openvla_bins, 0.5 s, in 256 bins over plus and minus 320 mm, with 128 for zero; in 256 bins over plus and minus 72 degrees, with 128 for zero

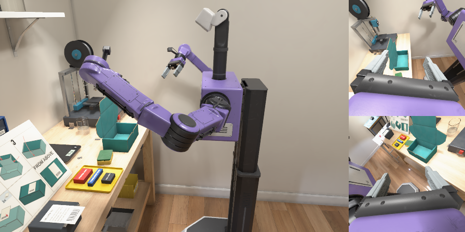R -28 -245 1485, -45 79 -41, -69 -2 73, 94. L -238 -140 992, 7 2 100, 94 33 -7, 94. Base. Camera 670, -1 -93 -37

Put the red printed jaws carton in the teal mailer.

115 131 133 139 130 125 255 116 140 129 122 106 107 255 128 128 128
